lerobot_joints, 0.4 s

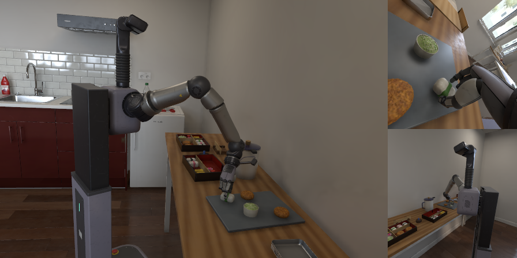R joints 140 50 -26 92 117 60 -29, 264 -534 44, 0 0 -100, -90 -44 0, 25, tips 12 13 104, 12 65 105, 5 36 62, -8 34 55. Torso joints 820. Base. Camera -490 -1211 557, 61 75 -25, 78 -62 7
{"j1.pos": 140.3, "j2.pos": 50.2, "j3.pos": -26.0, "j4.pos": 92.0, "j5.pos": 116.8, "j6.pos": 60.1, "j7.pos": -29.4, "grip.pos": 31, "thumb_x.pos": 12.4, "thumb_y.pos": 13.0, "thumb_z.pos": 104.5, "index_x.pos": 12.3, "index_y.pos": 65.3, "index_z.pos": 105.1, "middle_x.pos": 5.4, "middle_y.pos": 36.4, "middle_z.pos": 62.2, "ring_x.pos": -8.2, "ring_y.pos": 33.8, "ring_z.pos": 55.2, "t1.pos": 819.5, "forward.pos": 0.0, "left.pos": 0.0, "turn_left.pos": 0.0}

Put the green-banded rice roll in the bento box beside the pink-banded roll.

{"j1.pos": 140.3, "j2.pos": 50.2, "j3.pos": -26.1, "j4.pos": 92.1, "j5.pos": 116.8, "j6.pos": 60.1, "j7.pos": -29.4, "grip.pos": 23, "thumb_x.pos": 12.5, "thumb_y.pos": 16.3, "thumb_z.pos": 103.6, "index_x.pos": 13.3, "index_y.pos": 62.2, "index_z.pos": 105.1, "middle_x.pos": 5.4, "middle_y.pos": 36.5, "middle_z.pos": 61.8, "ring_x.pos": -8.2, "ring_y.pos": 33.7, "ring_z.pos": 54.6, "t1.pos": 819.5, "forward.pos": 0.0, "left.pos": 0.0, "turn_left.pos": 0.0}
